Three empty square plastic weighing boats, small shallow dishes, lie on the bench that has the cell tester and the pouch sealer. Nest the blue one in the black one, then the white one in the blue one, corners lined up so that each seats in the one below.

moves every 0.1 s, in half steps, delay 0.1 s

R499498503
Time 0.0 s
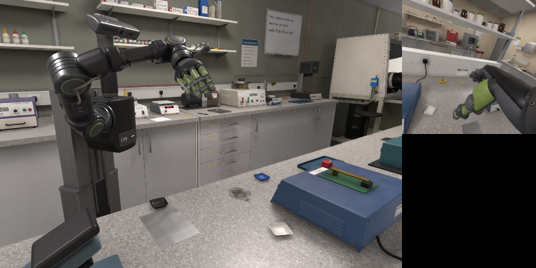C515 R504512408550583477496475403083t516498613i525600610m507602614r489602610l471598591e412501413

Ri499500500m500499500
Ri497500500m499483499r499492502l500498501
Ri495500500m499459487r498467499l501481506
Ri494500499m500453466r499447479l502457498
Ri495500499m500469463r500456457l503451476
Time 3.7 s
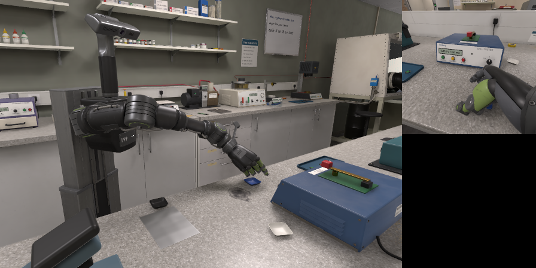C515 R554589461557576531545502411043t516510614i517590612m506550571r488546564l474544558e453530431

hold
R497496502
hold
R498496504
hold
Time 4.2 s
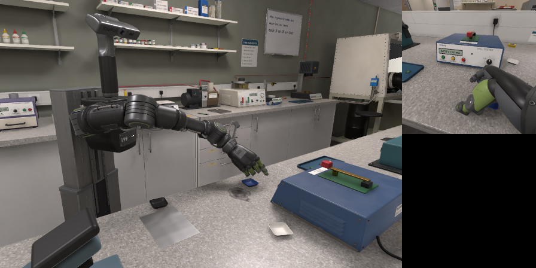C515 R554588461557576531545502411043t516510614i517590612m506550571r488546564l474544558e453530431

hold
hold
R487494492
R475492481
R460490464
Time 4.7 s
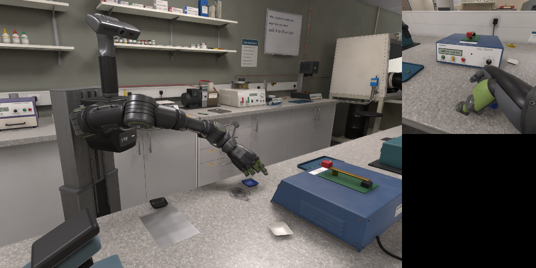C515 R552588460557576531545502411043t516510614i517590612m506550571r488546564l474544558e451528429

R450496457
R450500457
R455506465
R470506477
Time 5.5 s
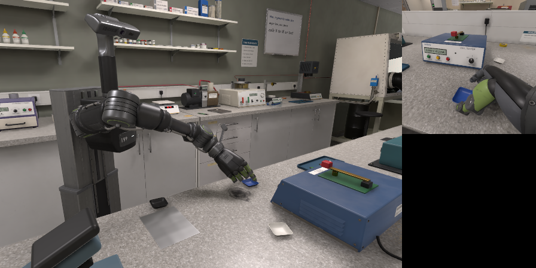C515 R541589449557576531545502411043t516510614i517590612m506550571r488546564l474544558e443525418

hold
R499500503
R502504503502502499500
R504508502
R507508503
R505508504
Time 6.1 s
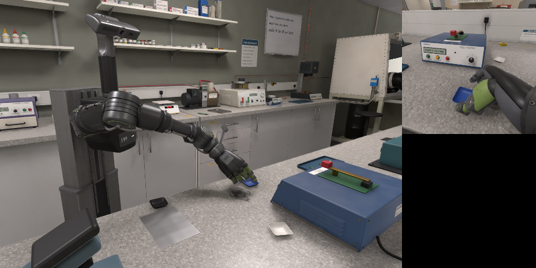C515 R541590449557576531544503410043t516510614i517590612m506550571r488546564l474544558e443526418

R505508504
R502508503500502500500
R504508502
R502510503
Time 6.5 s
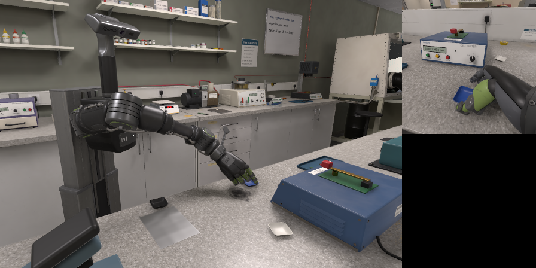C515 R542592450558576531544503410043t516510614i517590612m506550571r488546564l474544558e445527419

R502510503
R502510503
R502508503
R502510503
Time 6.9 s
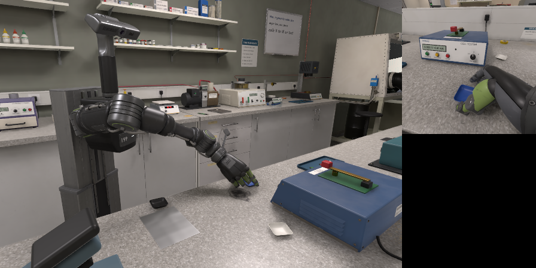C515 R543594450558576531544503410043t516510614i517590612m506550571r488546564l474544558e446528420

R502510503
R501508502
R499506503
R498506501
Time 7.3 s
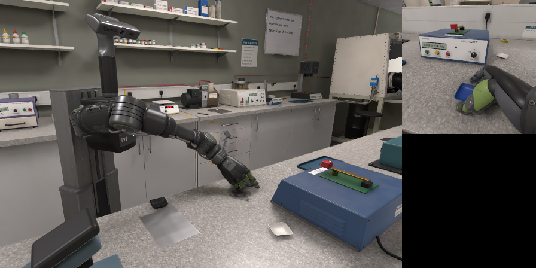C515 R544596450557576531544503410043t516510614i517590612m506550571r488546564l474544558e446529421

R498508501
R498508501
R499498503
hold
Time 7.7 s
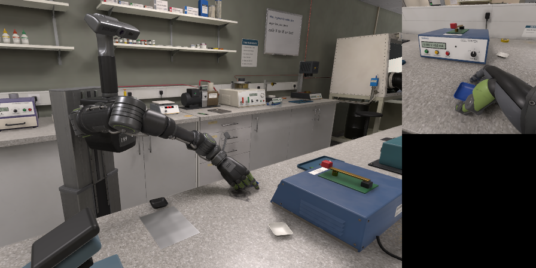C515 R543597450558576531544503410043t518510614i517590612m506550571r488546564l474544558e446530421

Rt498500500
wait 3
Rt500501499i500498500
Rt500507500i500492501
Rt500510500i500491501
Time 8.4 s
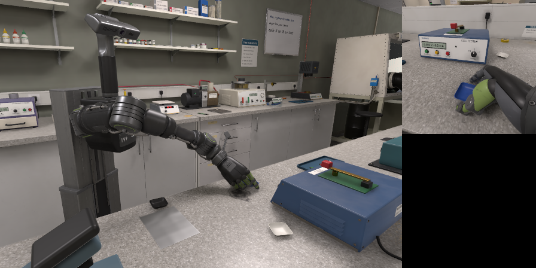C515 R544596450558576531544503410040t517511613i517587612m506550571r488546564l474544558e446530421

Rt500510500
Rt499498500i499502500
Rt499500500i499500500m500500498r500500498l500500498
Rt500502499i500497500m500500497
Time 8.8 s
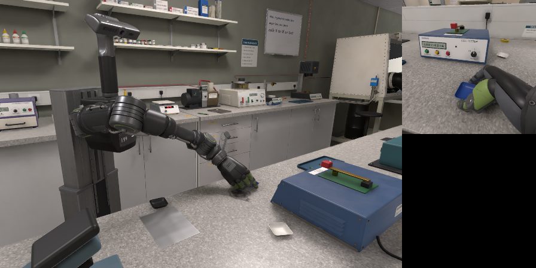C515 R544596450558576531544503410034t517516614i517583613m506550570r488546563l474544557e446530421

Rr500500497l500500498
Rt499504499i500496500m500500497l500500498
Rr500500498
Rm500500498r500500498l500500498
Rt500503500l500501499
R498492501r500501499
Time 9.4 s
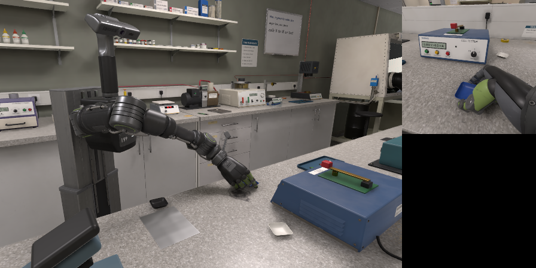C515 R544596450558576531544503410031t517518613i517581613m506550566r488546559l474544554e446530421

R497484502
R493468500500504500500
R484454498500508500500
R470446494500518500500
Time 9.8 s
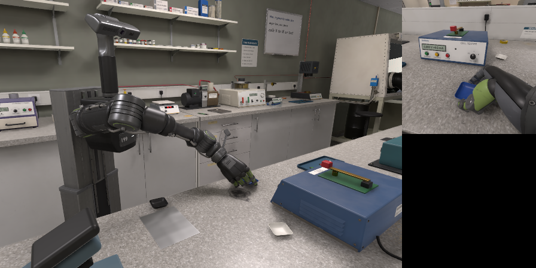C515 R543592450558576529542503409031t517518613i517581613m506550566r488547559l474545554e445527420

R453444488500530500500
R440452485500540500500
R432460480498544501500
R426472479498544501500
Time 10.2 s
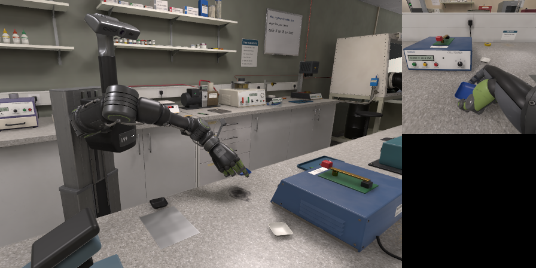C515 R532582446563576516520503402031t517518613i517581613m506550566r488547559l474545554e442521419

R425480478498544501500
R422486477500544500500
R422490477500544500500
R422492477500544500500
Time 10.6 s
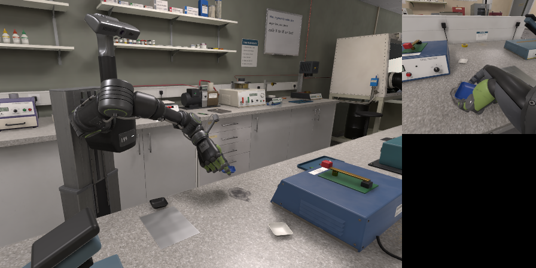C515 R518579441565576497492503400031t517518613i517581613m506550566r488547559l474545554e439517418

R422496477498544501500
R422498477498544501500
R422500477498546501500e496492501
R424502476500546500500e494478509
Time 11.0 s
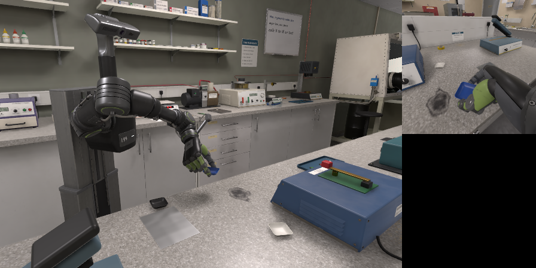C515 R503579435562576479464503407031t517518613i517581613m506550566r488547559l474545554e438516418

R424504476500546500500e491466516
R421504475498546501500e489460519
R422506477499544503500e488462522
R424510476499544503500e488462522
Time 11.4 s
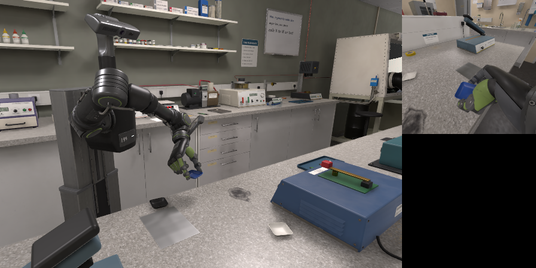C515 R489580430553576462439503421031t517518613i517581613m506550566r488547559l474545554e435509421

R426514475500546500500e489470517
R427516477500546500500e492478513
R429522475500544500500t502503500e492484510
R435524478498540501500e497494502
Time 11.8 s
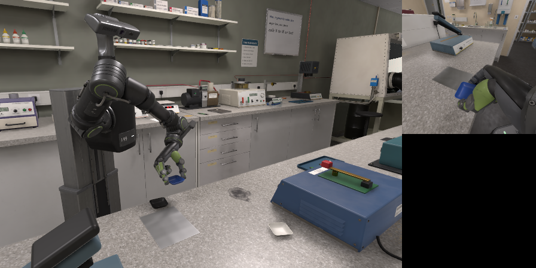C515 R476582425542576450421503439031t517518613i517581613m506550566r488547559l474545554e434505423

R445524482498536501500e498506494
R458524487501526502500e499510488
R469524489
R479518494t499503500
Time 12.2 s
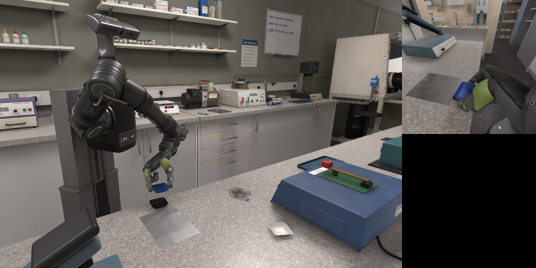C515 R465588421530576442410503457031t518518613i517581613m506550566r488547559l474545554e433506422

R490508499500502500500
hold
hold
hold
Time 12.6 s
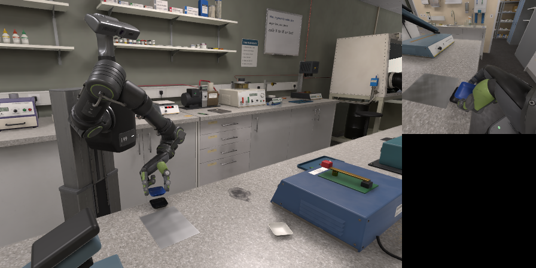C515 R464589421529576442409503458031t517518613i517581613m506550566r488547559l474545554e433506421

hold
R500500500
R503500491498498501500
R508502483498496501500
R510510479
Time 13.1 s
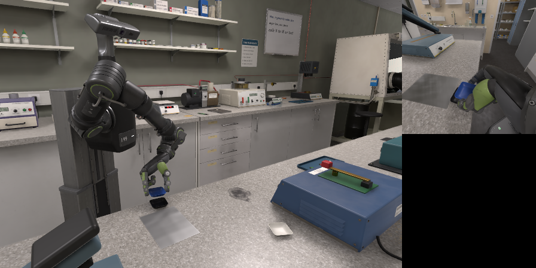C515 R465589419529576442410502457031t517518613i517581613m506550566r488547559l474545554e433506421

R508518483500496500500
R503520491
R502518499
R501514502
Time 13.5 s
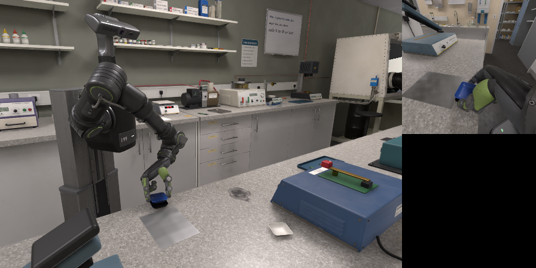C515 R466593416530576443410502455031t517518613i517581613m506550566r488547559l474545554e434508421

R501512502
R499508503
R499506503
hold
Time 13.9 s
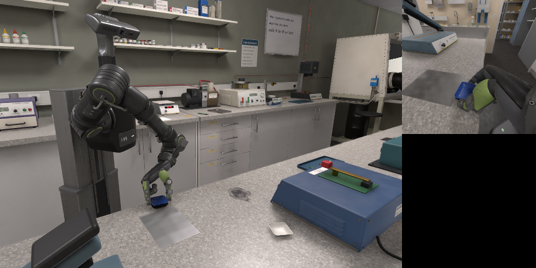C515 R466595416530576443410502455031t517518613i517581613m506550566r488547559l474545554e435509421

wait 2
R498500501t500502500i500499500
Rt500499500i500499500
Ri500501500
Rt500498500i500502500
Rt500498500i500503500
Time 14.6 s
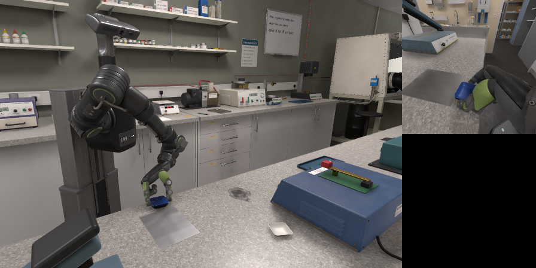C515 R466595416530576443411502455033t517516613i517582613m506550566r488547559l474545554e435509421

Rt500497500i500503500
Rt500492500i500506499m500500502r500500502l500500501
Rm500499503r500499503
R502488503i500505499m500499503r500499503l500499503
